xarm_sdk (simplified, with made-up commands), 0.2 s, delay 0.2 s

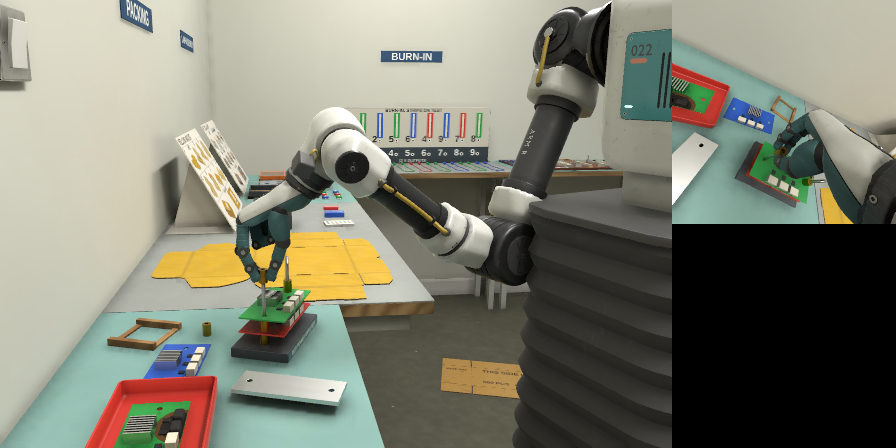R 499 -280 932, 1 1 -100, 77 -63 1, 5, tips 15 36 125, 25 56 126, 7 56 126, -11 42 58, -22 41 53. Base. Camera 757 500 1190, -42 -88 -22, -90 43 0
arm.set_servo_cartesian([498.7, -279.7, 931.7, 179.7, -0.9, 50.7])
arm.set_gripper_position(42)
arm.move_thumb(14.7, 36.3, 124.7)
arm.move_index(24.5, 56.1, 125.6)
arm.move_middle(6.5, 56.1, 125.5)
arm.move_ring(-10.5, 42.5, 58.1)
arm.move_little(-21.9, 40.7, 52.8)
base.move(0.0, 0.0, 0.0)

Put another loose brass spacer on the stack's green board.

arm.set_servo_cartesian([497.4, -280.1, 883.1, 179.4, -1.0, 50.7])
arm.set_gripper_position(0)
arm.move_thumb(15.7, 43.8, 122.6)
arm.move_index(23.4, 51.8, 124.1)
arm.move_middle(6.3, 52.3, 123.8)
arm.move_ring(-10.2, 42.3, 58.2)
arm.move_little(-21.5, 40.7, 53.0)
base.move(0.1, 0.1, 0.0)
